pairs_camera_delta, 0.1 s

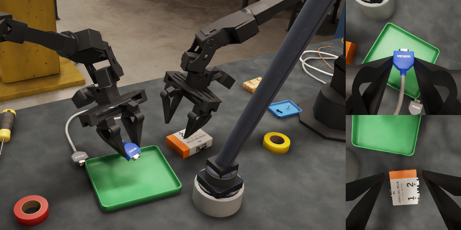R 13 25 972, -28 87 40, -60 -49 64, 66. L -90 68 882, 29 93 22, -66 36 -66, 33. Camera 636, 6 -83 -56

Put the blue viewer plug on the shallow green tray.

R: position x=+0 y=-1 z=-1 rotation rx=+0.0 ry=+0.0 rz=-0.2 grip=-1 | L: position x=+0 y=+0 z=+0 rotation rx=+0.0 ry=-0.1 rz=-0.1 grip=-10
